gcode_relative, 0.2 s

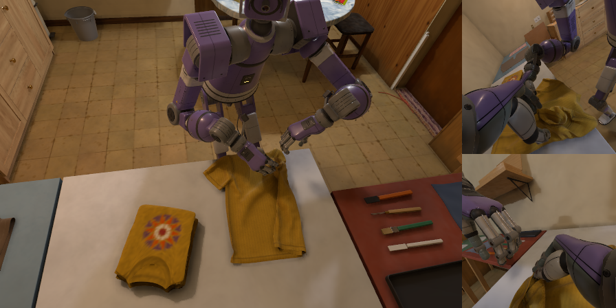R 404 -57 906, 17 75 -64, 98 -8 16, 0, tips 14 44 125, 20 51 126, 4 50 125, -13 47 122. L 387 18 965, -3 0 -100, 18 98 -1, 45, tips 15 -17 124, 21 -77 125, 4 -77 125, -13 -78 122. Base. Camera 855 -467 1695, -55 28 -79, 40 92 5

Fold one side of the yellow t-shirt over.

T1 G91 G1 X-1.2 Y2.9 Z5.0 A-0.2 B-0.2 C0.0 S0.0
T2 G91 G1 X4.2 Y17.9 Z10.2 A-1.7 B0.5 C0.7 S44.6
